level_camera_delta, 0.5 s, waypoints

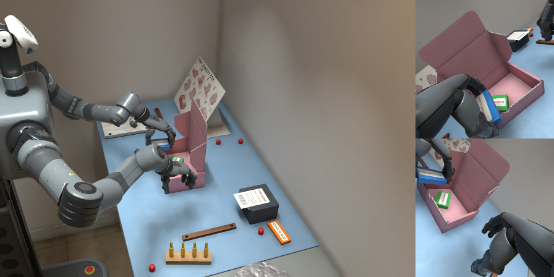R -69 1055 1114, 0 100 0, 77 -1 63, 63, tips 17 7 124, 27 86 125, 6 87 125, -16 86 121. L -150 1069 1362, 2 100 -5, -97 0 -23, 70, tips 17 -4 124, 28 -90 125, 6 -90 125, -16 -91 121. Base. Camera 2059, 2 60 80, 100 -4 0

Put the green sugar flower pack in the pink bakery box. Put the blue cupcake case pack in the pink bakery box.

R597503421500522500498t500501500i500500500m500500500r500500500 L585528428501500500486t501489500i500505500m500505500r500502500 B500500500
